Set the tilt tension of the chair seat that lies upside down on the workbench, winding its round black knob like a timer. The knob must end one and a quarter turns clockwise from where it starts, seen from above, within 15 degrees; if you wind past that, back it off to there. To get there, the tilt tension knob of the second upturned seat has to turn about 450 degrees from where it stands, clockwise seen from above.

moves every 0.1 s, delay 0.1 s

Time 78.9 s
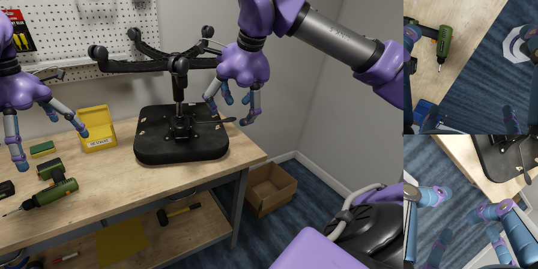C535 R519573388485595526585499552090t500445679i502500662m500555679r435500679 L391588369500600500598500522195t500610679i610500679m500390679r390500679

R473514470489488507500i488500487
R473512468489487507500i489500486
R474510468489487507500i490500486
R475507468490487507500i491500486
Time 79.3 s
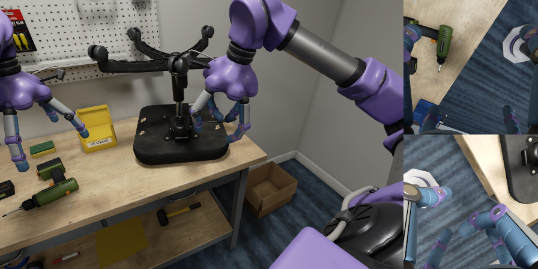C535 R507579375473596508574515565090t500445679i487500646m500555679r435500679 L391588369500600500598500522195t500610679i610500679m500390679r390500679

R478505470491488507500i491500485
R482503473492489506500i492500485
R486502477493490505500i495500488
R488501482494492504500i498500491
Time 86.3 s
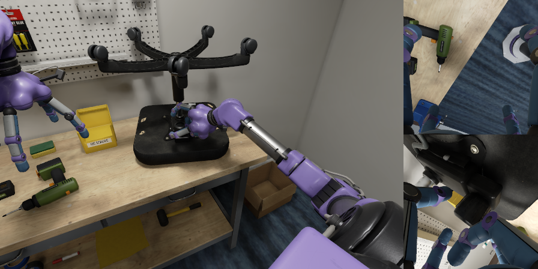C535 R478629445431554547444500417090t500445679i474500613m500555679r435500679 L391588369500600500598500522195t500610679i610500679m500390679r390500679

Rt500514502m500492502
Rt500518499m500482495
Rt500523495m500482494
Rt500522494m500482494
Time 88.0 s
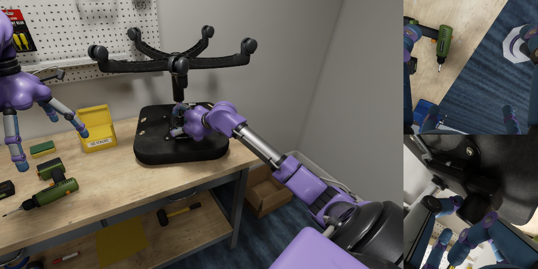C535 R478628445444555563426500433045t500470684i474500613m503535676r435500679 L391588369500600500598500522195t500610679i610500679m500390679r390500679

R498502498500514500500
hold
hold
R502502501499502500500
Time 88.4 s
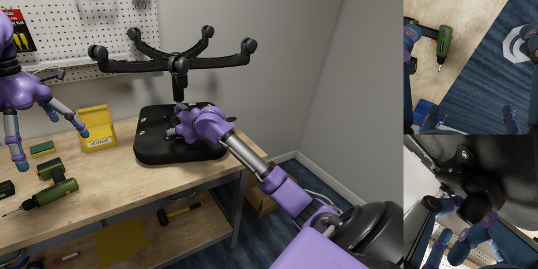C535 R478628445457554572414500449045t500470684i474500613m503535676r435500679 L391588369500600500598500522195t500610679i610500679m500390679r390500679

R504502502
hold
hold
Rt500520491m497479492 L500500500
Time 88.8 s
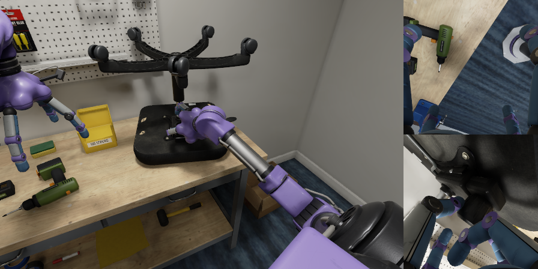C535 R479628445457555572414500449045t500472683i474500613m503537676r435500679 L391588369500600500598500522195t500610679i610500679m500390679r390500679

R502502501
Rt500520494m497480493
Rt500527488
Rt500527487
Rm496478492
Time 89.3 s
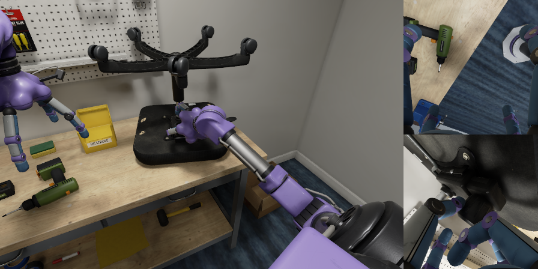C535 R479628445457555572414500449045t500474684i474500613m503539677r435500679 L391588369500600500598500522195t500610679i610500679m500390679r390500679

Rt500525487 L500500500
Rm497477491
hold
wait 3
R499503500500507500500
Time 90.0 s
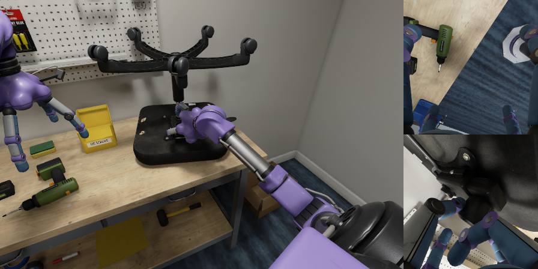C535 R479628445457555572414500449045t500475684i474500613m503539677r435500679 L391588369500600500598500522195t500610679i610500679m500390679r390500679

R498503499500515500500
R497503498500523499500
R496503498500528499500
R495503498500532499500
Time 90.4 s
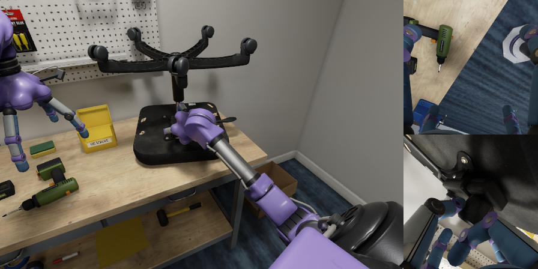C535 R479628445474554580405500470045t500475684i474500613m503539677r435500679 L391588369500600500598500522195t500610679i610500679m500390679r390500679

R495503498500534499500
R495503499500534499500
R495503499500533499500
R494503500500533499500
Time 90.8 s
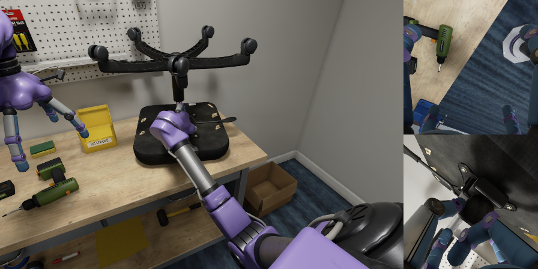C535 R478628444511555583401499514045t500475684i474500613m503540676r435500679 L391588369500600500598500522195t500610679i610500679m500390679r390500679

R494503500499532499500
R495503500499529499500
R496503501500526499500
R496503501500523499500
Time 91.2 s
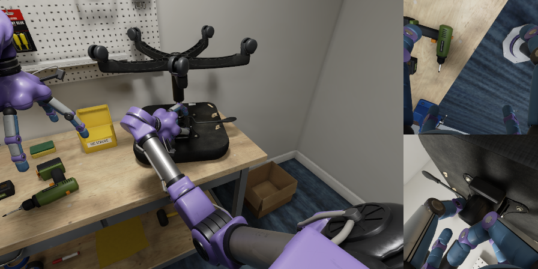C535 R477628443544555571415499553045t500475684i474500613m503540676r435500679 L391588369500600500598500522195t500610679i610500679m500390679r390500679

R497503501499521499500
R497502501499519500500
R498502501499517500500
R499502501499514500500
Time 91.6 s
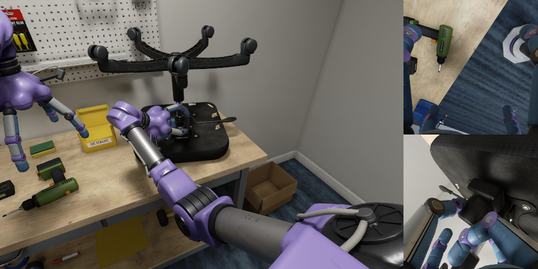C535 R476628443563554556433500575045t500475684i474500613m503540677r435500679 L391588369500600500598500522195t500610679i610500679m500390679r390500679

R499502501500510500500
hold
R501502500499503500500
hold
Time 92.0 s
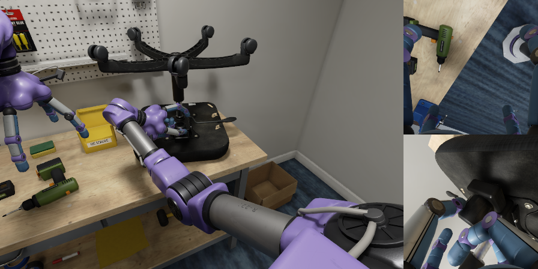C535 R476628443568554549442499581045t500475684i474500613m503540677r435500679 L391588369500600500598500522195t500610679i610500679m500390679r390500679

hold
Rt500509494m499496498
Rt500489499m500508499
Rt500489498m500507498
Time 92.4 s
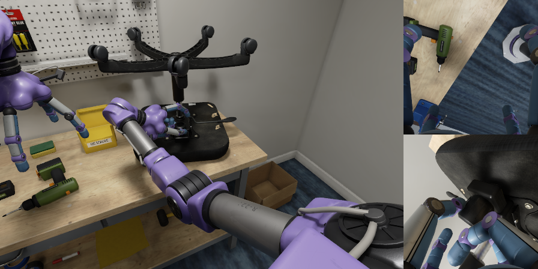C535 R476628443568554549442500582047t500475683i474500613m503541676r435500679 L391588369500600500598500522195t500610679i610500679m500390679r390500679

R500501500t500489498m501509499
Rt500489497m500508501
Rt500488497m498503503
Rt500485499
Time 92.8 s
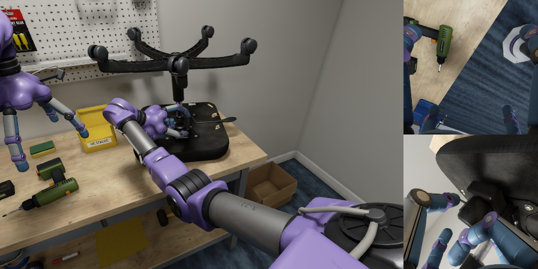C535 R476629443569554548443500582072t500460679i474500613m503551676r435500679 L391588369500600500598500522195t500610679i610500679m500390679r390500679

Rt500491500m498498502
Rt500497501
Rt500501500m499499501
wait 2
R499500502500491500500
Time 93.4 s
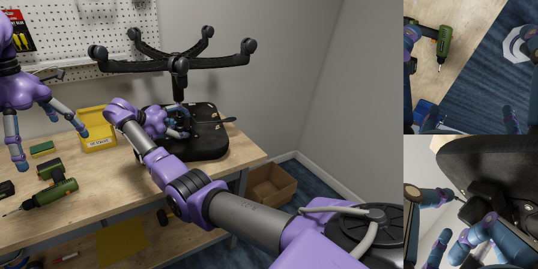C535 R476629443569555548443500582081t500450679i474500613m500550679r435500679 L391588369500600500598500522195t500610679i610500679m500390679r390500679

R498500504500483500500
R500501501500478500500
R502500499501477500500
R504501498501476500500
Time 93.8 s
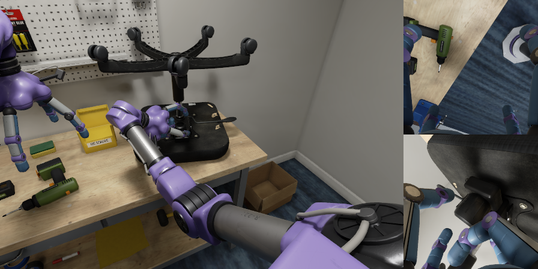C535 R475629444558555560428500569080t500450679i474500613m500550679r435500679 L391588369500600500598500522195t500610679i610500679m500390679r390500679

R505500498500472500500
R506501498500467500500
R507500498501465500500
R506500499501465500500
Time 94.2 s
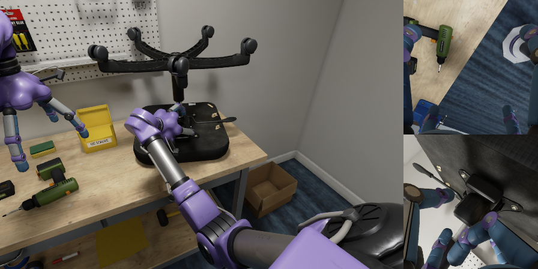C535 R476629444529555578406500534080t500450679i474500613m500550679r435500679 L391588369500600500598500522195t500610679i610500679m500390679r390500679

R505500500500466500500
R505501501500468501500
R505501501500469501500
R505501502499470501500
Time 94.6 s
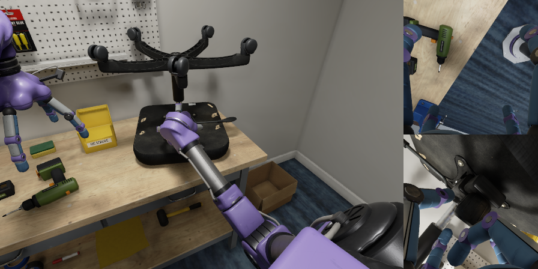C535 R477629444488554583401501486080t500450679i474500613m500550679r435500679 L391588369500600500598500522195t500610679i610500679m500390679r390500679

R505501502499470500500
R505500503499471500500
R506500503499472501500
R506500504498474501500
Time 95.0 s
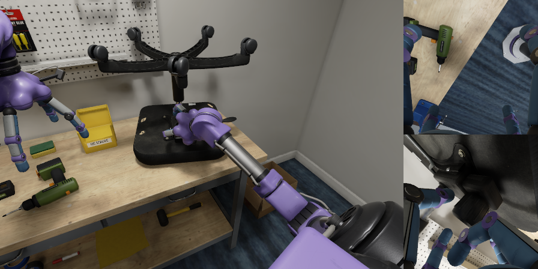C535 R477629444455554571416502446080t500450679i474500613m500550679r435500679 L391588369500600500598500522195t500610679i610500679m500390679r390500679

R506501505498475501500
R505501506499475501500
R505500506499474501500
R504499506499474500500
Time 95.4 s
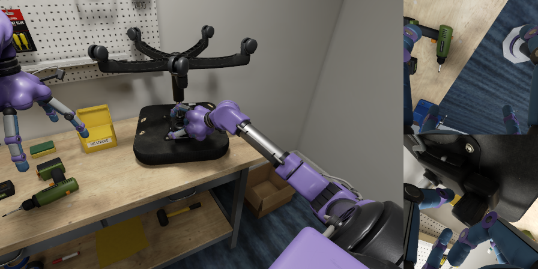C535 R478629444432555549442501419080t500450679i474500613m500550679r435500679 L391588369500600500598500522195t500610679i610500679m500390679r390500679

R503499506500474500500
R502500506500474500500
R501500505500474500500
R500500504500476500500
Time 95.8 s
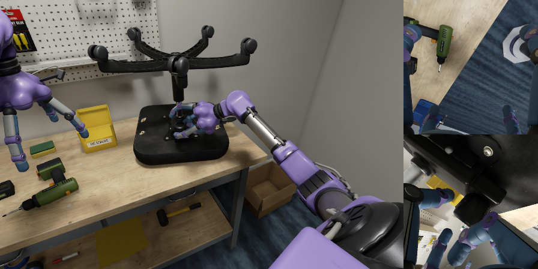C535 R478629445419555520476500403080t500450679i474500613m500550679r435500679 L391588369500600500598500522195t500610679i610500679m500390679r390500679

R499500503500480500500
R499500502499488500500 L500500500
hold
R501500500500499499500
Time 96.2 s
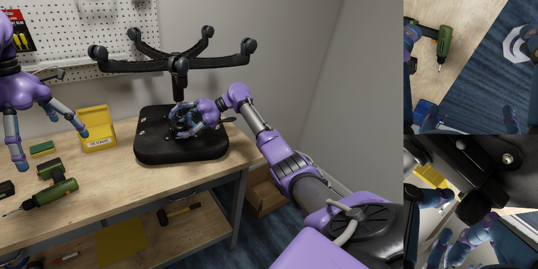C535 R478629446416554496505500400080t500450679i474500613m500550679r435500679 L391588369500600500598500522195t500610679i610500679m500390679r390500679

hold
hold
Rt500510500m500490500
Rt500510504m500492502
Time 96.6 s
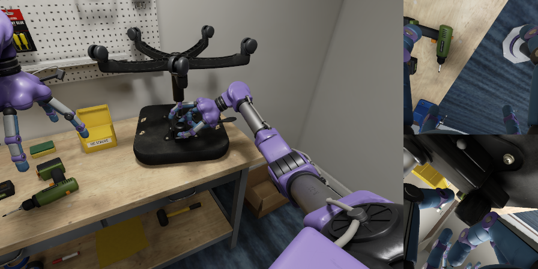C535 R478629446416554495506500400080t500450679i474500613m500550679r435500679 L391588369500600500598500522195t500610679i610500679m500390679r390500679

Rt500515501m500488499
Rt500518498m500482494
Rt500522494m500482493
Rt500520495m500483493
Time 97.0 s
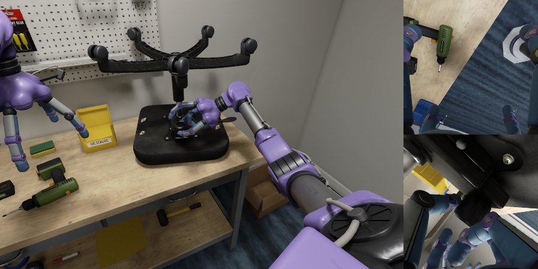C535 R478629446416554495506500400050t500466681i474500613m500536678r435500679 L391588369500600500598500522195t500610679i610500679m500390679r390500679

Rt500519496m500483492
Rt500520495
Rt500523492
hold
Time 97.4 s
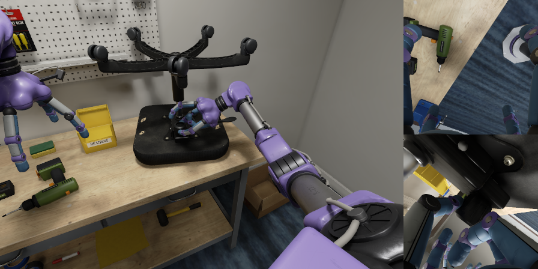C535 R478628446416554496505500400046t500469684i474500613m500535678r435500679 L391588369500600500598500522195t500610679i610500679m500390679r390500679

hold
Rt500521491
R499501497499500500500
R499502497499503500500
R499502498499507499500
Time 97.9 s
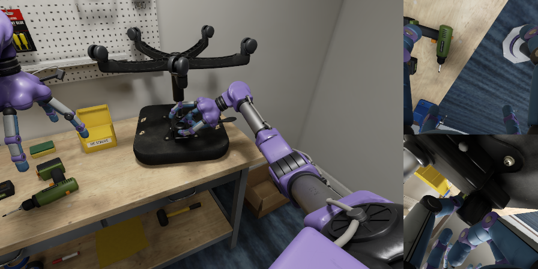C535 R479628446416554497504501400046t500470684i474500613m500536678r435500679 L391588369500600500598500522195t500610679i610500679m500390679r390500679

R500502498499511499500
R500502498499516500500
R501503497499520500500
R500503496500523500500
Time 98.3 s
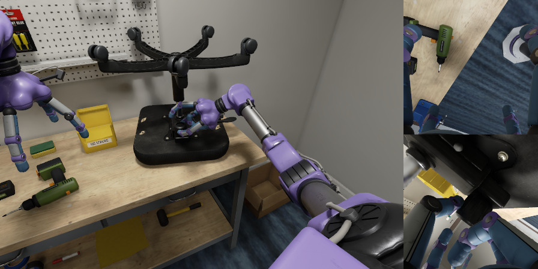C535 R478628447417555509489500401046t500471684i474500613m503536677r435500679 L391588369500600500598500522195t500610679i610500679m500390679r390500679

R500503496500525500500
R500503495500527500500
R499503495500527500500
R498503495500526500500
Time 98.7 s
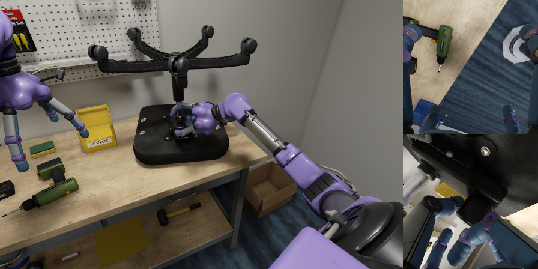C535 R479628446425555537456500410046t500471684i474500613m502536677r435500679 L391588369500600500598500522195t500610679i610500679m500390679r390500679

R498503495500526500500
R497503496500527500500
R496503496500529500500
R496503496500531500500
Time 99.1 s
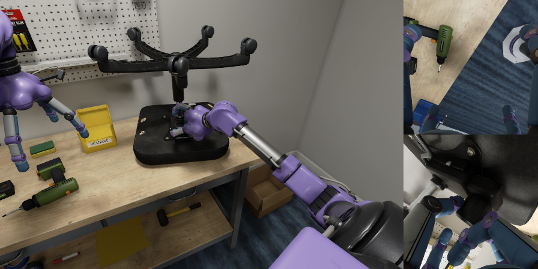C535 R478628445443555562427501432046t500470684i474500613m502536676r435500679 L391588369500600500598500522195t500610679i610500679m500390679r390500679

R496503497500532500500
R496503497499532500500
R496502498499532500500
R495503498500532500500
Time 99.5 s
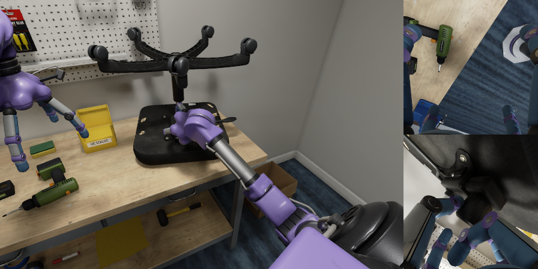C535 R478628445474554580405500468046t500471684i474500613m503536676r435500679 L391588369500600500598500522195t500610679i610500679m500390679r390500679

R495503499500533499500
R495503499500533499500
R495503499500532499500
R495503500500531499500
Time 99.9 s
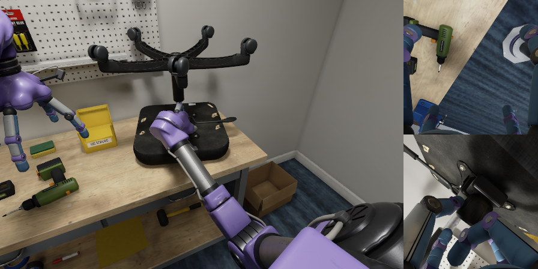C535 R477628444510555583401500512046t500471684i474500613m503536676r435500679 L391588369500600500598500522195t500610679i610500679m500390679r390500679

R495503501499530499500
R495503501499527499500
R496502501500521499500
R498502500500515500500
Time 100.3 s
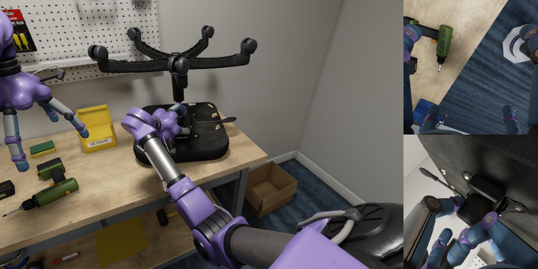C535 R477628444542555572414500550046t500471684i474500613m503536676r435500679 L391588369500600500598500522195t500610679i610500679m500390679r390500679

R499502500500509500500
hold
hold
Rt500504497m499499499
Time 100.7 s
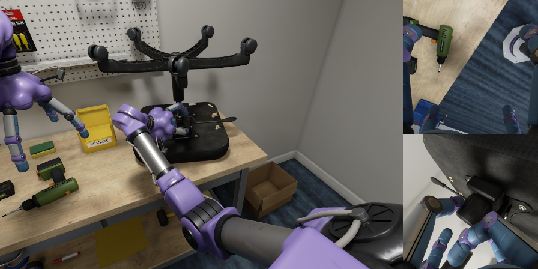C535 R476628444552554566421500561046t500471684i474500613m503536676r435500679 L391588369500600500598500522195t500610679i610500679m500390679r390500679

Rt500489498m500508499
Rm500508498
Rt500489497m501508498
Rt500488497m499511501
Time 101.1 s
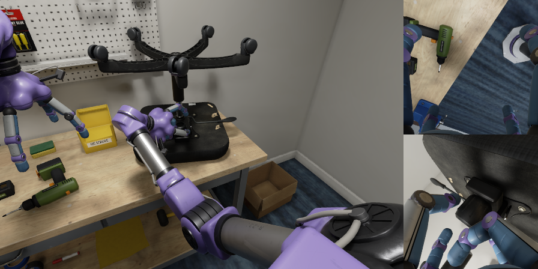C535 R476629444552554566421501562062t500461682i474500613m503543675r435500679 L391588369500600500598500522195t500610679i610500679m500390679r390500679

Rt500486499m498507504
Rt500491500m498503504
Rt500498500
Rm499499501
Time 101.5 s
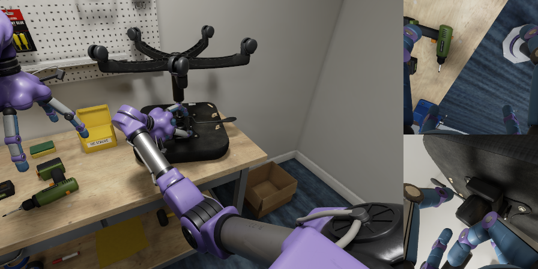C535 R476629444553554566422501562083t500448680i474500613m501550678r435500679 L391588369500600500598500522195t500610679i610500679m500390679r390500679

hold
Rt500501499
hold
R500500500500499500500
R499500500500492501500
R500500500500484501500
R503500500500475501500
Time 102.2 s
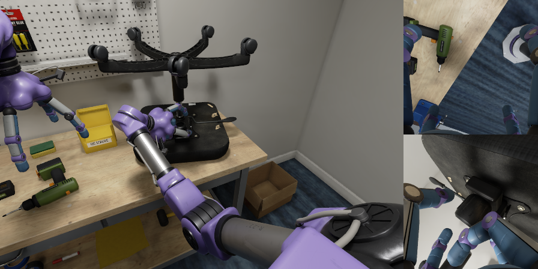C535 R476629444549554568419500559080t500450679i474500613m500550679r435500679 L391588369500600500598500522195t500610679i610500679m500390679r390500679

R505501499500468501500
R507500499500464500500
R507500499501463500500
R505500500501465500500
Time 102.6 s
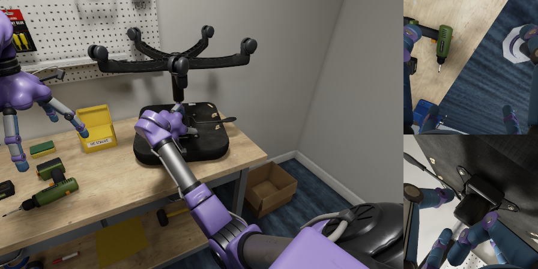C535 R476629444516555582402500520080t500450679i474500613m500550679r435500679 L391588369500600500598500522195t500610679i610500679m500390679r390500679

R505500500500467501500
R505500501499469501500
R505500502499470501500
R504500502499470501500
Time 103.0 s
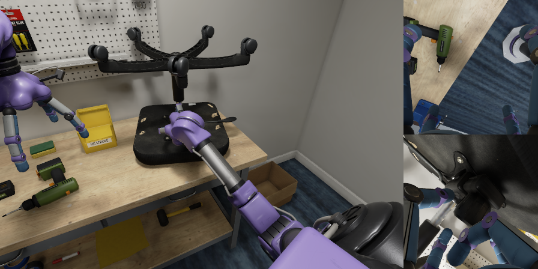C535 R477629444477554581404500472080t500450679i474500613m500550679r435500679 L391588369500600500598500522195t500610679i610500679m500390679r390500679

R505500502499470501500
R505500503500472501500
R505500504500473501500
R505500505499473500500
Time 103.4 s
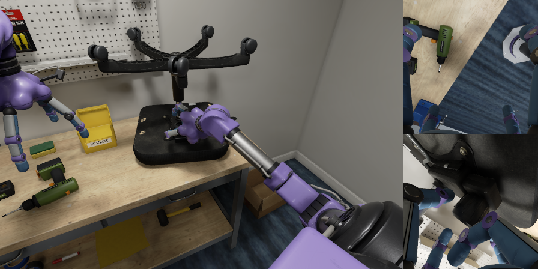C535 R477629444446554564424500435080t500450679i474500613m500550679r435500679 L391588369500600500598500522195t500610679i610500679m500390679r390500679

R505500506499473500500
R504499506499474501500
R504499506499473501500
R503499506500471500500
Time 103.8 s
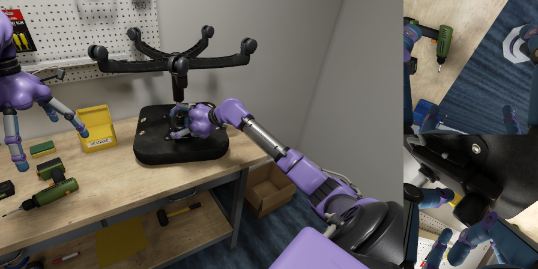C535 R478629445426555538454500411080t500450679i474500613m500550679r435500679 L391588369500600500598500522195t500610679i610500679m500390679r390500679

R501499505500472500500
R499500503500477501500
R499500501500485500500
hold
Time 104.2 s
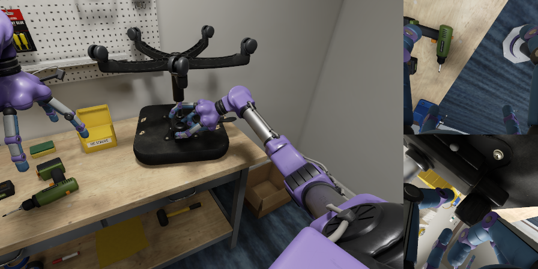C535 R478629446416554507491500400080t500450679i474500613m500550679r435500679 L391588369500600500598500522195t500610679i610500679m500390679r390500679

R500500500500499499500
hold
Rt500503500m500497500
Rt500510504m500492502
